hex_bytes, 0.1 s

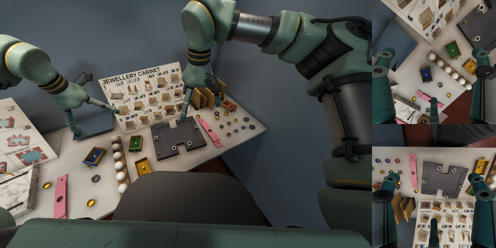R 35 299 348, 0 100 0, -100 0 3, 142, tips 0 -82 147, 71 41 147, -71 41 147. L -362 358 344, 8 98 19, 99 -10 12, 142, tips 0 87 144, 76 -44 143, -77 -44 143. Base. Head 2 50. Camera 1379, 0 77 64, 100 0 0

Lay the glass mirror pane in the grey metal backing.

80080080080080080000080080080080080080080080080082A7328B97C789D7A00418008008007D880A80281D80B805800800800800800
